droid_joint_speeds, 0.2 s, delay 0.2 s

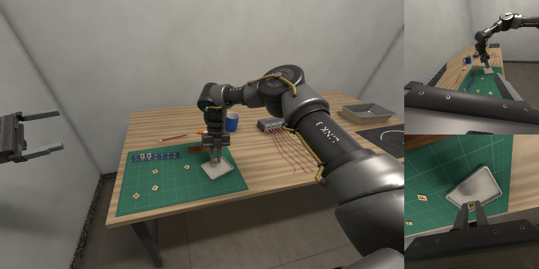R joints 102 15 -125 66 -74 39 -32, 573 -226 55, -30 6 -95, -19 -98 -1, 17. L joints 58 54 -33 93 -50 38 -135, 591 246 312, 24 -97 -7, -92 -20 -35, 110. Torso joints 645. Camera 132 -27 571, 75 -24 -62, -30 -95 0

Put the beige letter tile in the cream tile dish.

[-0.02, -0.08, -0.08, -0.14, -0.03, 0.13, -0.08, 0.88, 0.01, -0.01, -0.01, -0.02, 0.00, 0.01, -0.01, 0.00, 0.000]
